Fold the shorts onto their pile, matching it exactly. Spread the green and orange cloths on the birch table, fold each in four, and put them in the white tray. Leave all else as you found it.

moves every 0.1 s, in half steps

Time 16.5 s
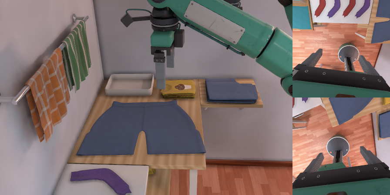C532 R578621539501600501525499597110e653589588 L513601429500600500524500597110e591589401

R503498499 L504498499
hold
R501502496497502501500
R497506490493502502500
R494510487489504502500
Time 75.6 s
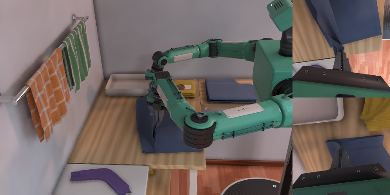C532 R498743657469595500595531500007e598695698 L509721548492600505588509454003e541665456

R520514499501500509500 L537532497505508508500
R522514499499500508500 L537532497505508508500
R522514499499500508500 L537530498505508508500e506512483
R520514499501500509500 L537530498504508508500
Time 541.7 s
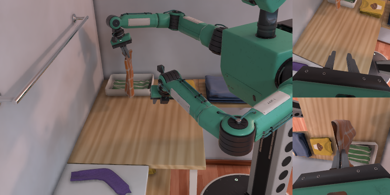C532 R468689667527596499404527499004e541648697 L508693550480579559598513516033e564655436

R514498584501506496500 L474482582510494495500
R511496568501506496500 L480482567508496496500
R509496550501504496500 L486486550506496496500
R508496541501504496500 L488488540
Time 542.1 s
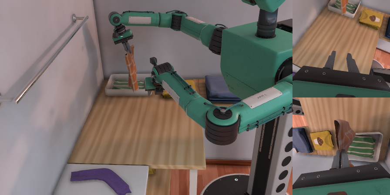C532 R470689682530595498405530502004e545650699 L502691565481576562598508520033e557655448

R508498543501504498500 L487488542505498498500
R509498550501504498500e504490501 L486486550506498496500e484506526
R511500557501504496500e501490503 L484488556506496496500e475500551
R511500564501506496500e498492499 L482484562506496496500e474498559
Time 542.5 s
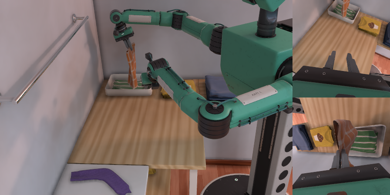C532 R471689693532595498405532505004e546648700 L499688575482574565598504522033e552655457

R512500572499506496500e497496497 L478484571506496494500e473502569
R511498570499506496500e495492496 L477482568508494496500e475502568
R508498541e493492495 L489488543505496498500e485502541
Re496490499 L500494513
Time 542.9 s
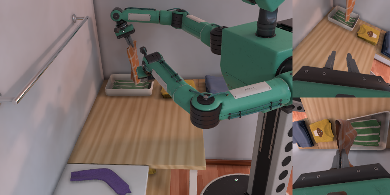C532 R473690707534594496407535509004e547647700 L494686589483572567597500525033e548655469

hold
hold
hold
hold
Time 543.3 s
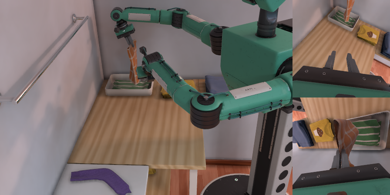C532 R473690706534594496407534509004e547646700 L494686588483572567597500525033e548655469

R504498501
R503496499
R503494497 L506498496
hold
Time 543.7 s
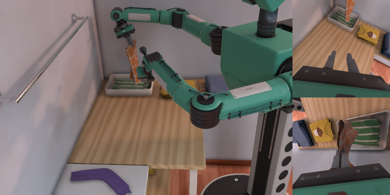C532 R473690706534594496407534509004e547646700 L494686588483572567597500525033e548655469

hold
hold
hold
Re496498499
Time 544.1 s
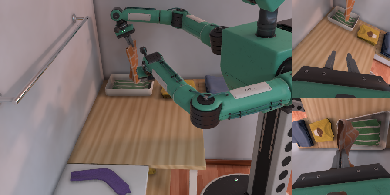C532 R473689706534594496407534509004e547646700 L495686588483572567597500525033e548655468

Re496496499
hold
hold
hold
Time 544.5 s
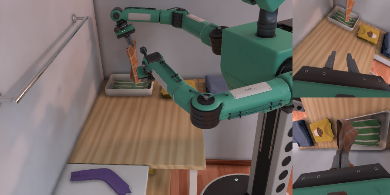C532 R473689706534594496407534509004e547646700 L495686588483572567597500525033e548655468

hold
hold
hold
hold
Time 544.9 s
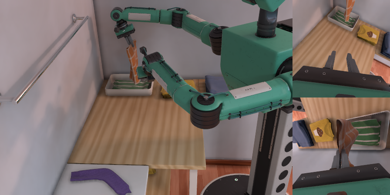C532 R473689706534594496407534509004e547646700 L495686588483572567597500525033e548655468

hold
hold
hold
hold
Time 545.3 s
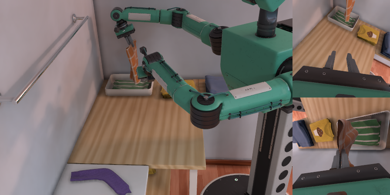C532 R473689706534594496407534509004e547646700 L495686588483572567597500525033e548655468

hold
hold
hold
hold
R484500503502500507500
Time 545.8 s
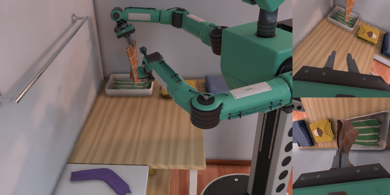C532 R473689706534594496406534509004e547646700 L495686588483572567597500525033e548655468

R463504508502500513500
R452506510502500518500
R454506511502502518500
R455506511502502518500
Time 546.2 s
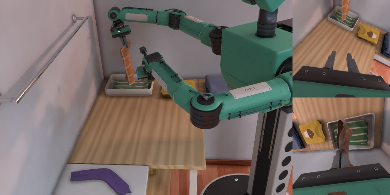C532 R462691709523597497403523509004e543647698 L494686588483572567597500525033e548655468

R455506511502500518500
R454504511502500518500
R454504509503500516500
R459506508503500516500
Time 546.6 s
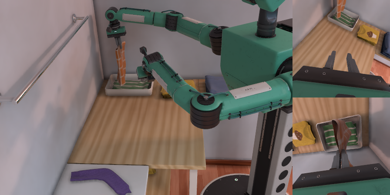C532 R452693711511599498401511509004e538649695 L495686588483572567597500525033e548655468

R464506506503500516500 L503498499
R468506507503500516500
R468506507502500513500
R466506507502500513500
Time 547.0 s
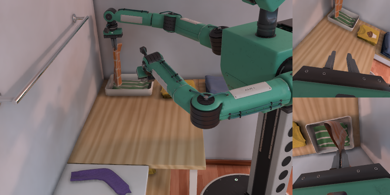C532 R444695713501600499400501509004e535649693 L495686588483572567597500525033e548655468

R464506506502502513500
R464506506501502515500
R466504507501500515500e476516483 Le500502506
R467504509503500514500
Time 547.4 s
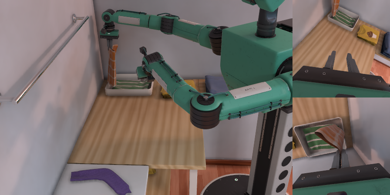C532 R436697715491600500401491510004e531651690 L494686588483572567597500525033e548655468

R470506506503500514500
R480502503
hold
hold
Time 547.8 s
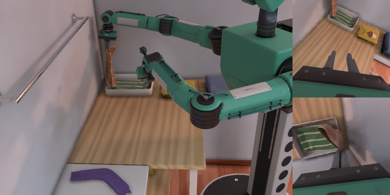C532 R432698716486599501401486510004e529653689 L494686588483572567597500525033e548655468

hold
hold
hold
R505496498
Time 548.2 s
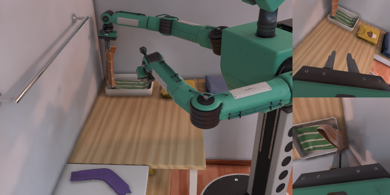C532 R432698716486599501401486510004e529652689 L494686588483572567597500525033e548655468

R506496496
hold
hold
hold
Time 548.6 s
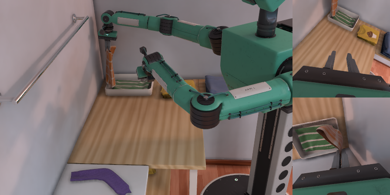C532 R432698716486599501401486510004e529652689 L494686588483572567597500525033e548655468

hold
hold
hold
hold
hold
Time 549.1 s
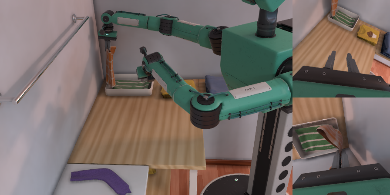C532 R432698716486599501401486510004e529652689 L494686588483572567597500525033e548655468

hold
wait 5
R503504499499508502500
R501510498499516502500
R501514498500518500500
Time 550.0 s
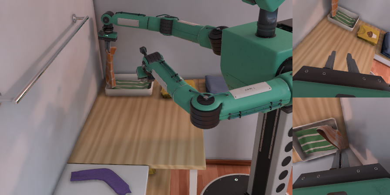C532 R432699716486599502402486517004e529653689 L494686588483572567597500525033e548655468

R503514497500518500500
R516512497499512496500
R529508498498504493500
R536508496499498491500
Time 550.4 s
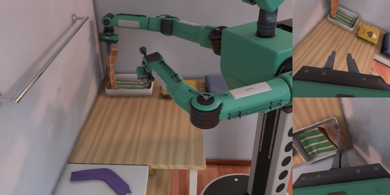C532 R435703715490599502403490523004e530653690 L494686588483572567597500525033e548655468

R536508496497498490500
R534508495497498490500
R534510495497498490500
R536518496497498490500
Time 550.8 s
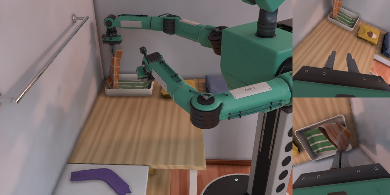C532 R441705714497600500402497521004e534652692 L494686588483572567597500525033e548655468

R536528496497498490500
R536532496498496489500
R536532494498496489500
R536534494498496489500
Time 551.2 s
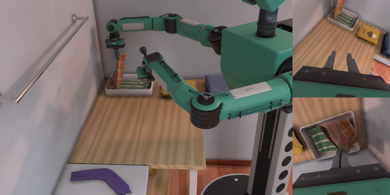C532 R448713714505600499402505519004e536652694 L494686588483572567597500525033e548655468

R536532496498498489500
R536532496498496489500
R537532497498496489500
R534528495497496490500
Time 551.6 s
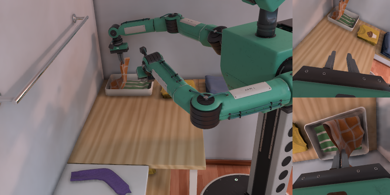C532 R455721713513599498402514516004e538651695 L494686588483572567597500525033e548655468

R529526496498498493500
R527526495500496494500
R529526496499496496500
R529526496499496496500
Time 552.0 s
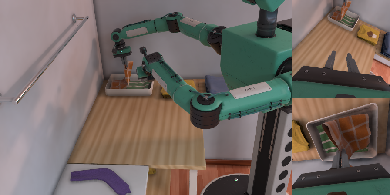C532 R461727713518598497402518513004e540651696 L494686588483572567597500525033e548655468

R529526498500496494500
R527526497498496493500
R527526495498496495500
R529526496499498496500
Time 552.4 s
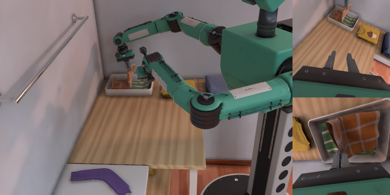C532 R466733712522598497403522510004e541650697 L494686588483572567597500525033e548655468

R529524498500498494500
R525522496499498497500
R522520497
R522518499501500503500
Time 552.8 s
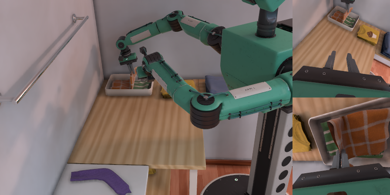C532 R470738712523597497403523509004e543649698 L494686588483572567597500525033e548655468

R520518497
R520520497501500503500
R520520497
R520518499499500502500
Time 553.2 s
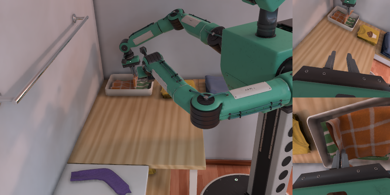C532 R474743711522598498403522510004e544647699 L494686588483572567597500525033e548655468

R520516499499500502500
R513510498
hold
hold
hold
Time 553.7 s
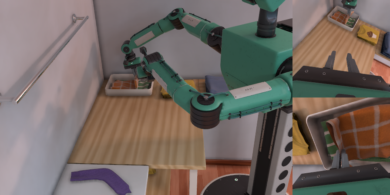C532 R476745711521598497403521509004e545646699 L494686588483572567597500525033e548655468

hold
hold
R507502498501500509500
R511508500503500516500
R515510499503500520500
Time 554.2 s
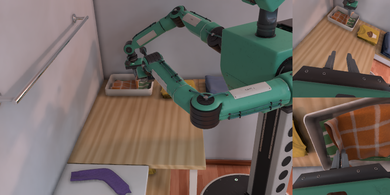C532 R477747711514599499401514510004e547643700 L494686588483572567597500525033e548655468

R513510498501500520500
R513510498501500520500e523484508
R511510500502500518500
R511508498501500520500
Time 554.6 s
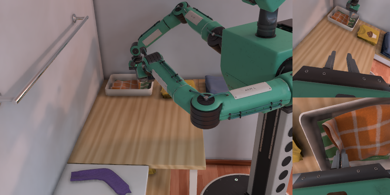C532 R479750711500600500400500510004e553639702 L494686588483572567597500525033e548655468

R513508498501500520500
R511506498501500520500
R510504497503500520500
R508502496503500522500
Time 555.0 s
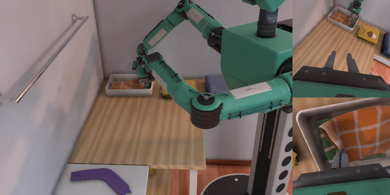C532 R481752711485599501402485509004e557634703 L494686588483572567597500525033e548655468

R508502496503500522500
R508502496503500522500
R510502497503500522500
R507502498502500524500
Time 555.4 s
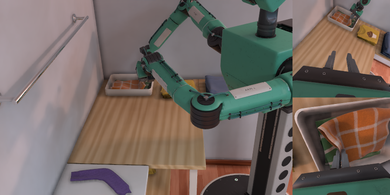C532 R482753710470595503405470509004e560630703 L494686588483572567597500525033e548655469

R507502498503500522500
R507502498503502522500
R510500497503502522500
R508500496501500520500e513504505
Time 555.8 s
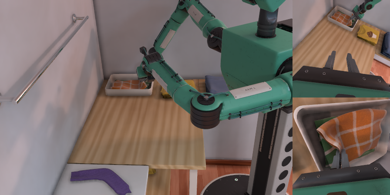C532 R484753710455589505411455509004e559626702 L494686588483572567597500525033e548655469

R506498496501498515500
R504498495501500515500
R507498498503500516500e558548521
R507498498503500516500
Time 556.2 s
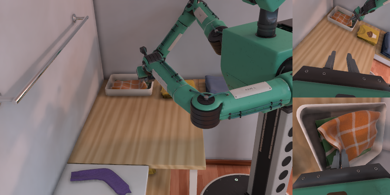C532 R484754710446584505417446508004e571634706 L495686588483572567597500525033e548655469

R506498496503500514500
R503500497501500509500
R503498499501500504500
R503498499
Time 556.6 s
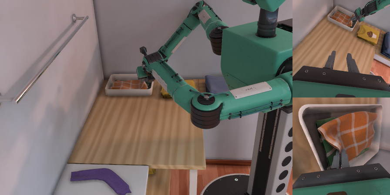C532 R485754709441581506419441508004e579640708 L494686588483572567597500525033e548655469

hold
hold
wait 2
R502496501
hold
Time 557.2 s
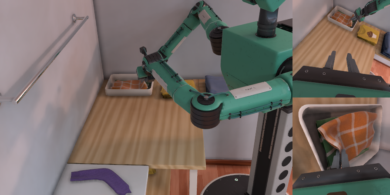C532 R485754709441581506419441508004e580640708 L494686588483572567597500525033e548655469

hold
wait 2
R501498498500500500510
R503496499500500500506
R503494499500500500503
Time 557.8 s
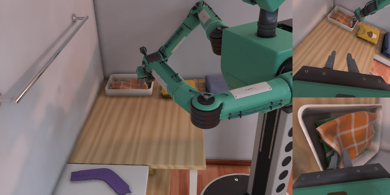C532 R485754709442581505419441508014e579640708 L494686588483572567597500525033e548655469

R504494499
R504494499
R509490499
R511486498501500498500
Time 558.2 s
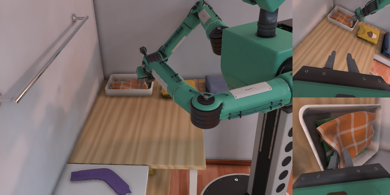C532 R485753709442581505419441508017e580639708 L494686588483572567597500525033e548655469

R514484497
R516486497499500497500
R515486499499500497503
R516486497
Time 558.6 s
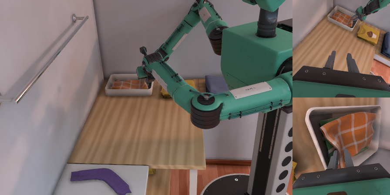C532 R488750709443582505418443508020e580634708 L495686588483572567597500525033e548655469

R514486497499500497500
R516486497
R516486497501500496500
R513484498501500496505
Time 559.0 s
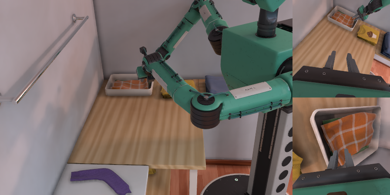C532 R491748709445583505417445508020e581630707 L494686588483572567597500525033e548655469

R511478498498500493500
R508474496498500489504
R506476494498500489500e441438474
R505480493499500491500e447454476
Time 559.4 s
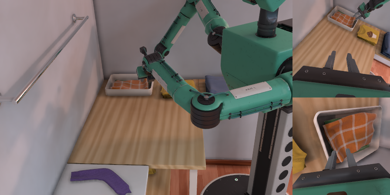C532 R492743708451587505413451509029e572619703 L494686588483572567597500525033e548655469

R505480498500500494500
R505482498500500494505
R504482499500500494500
R503486497498500493500
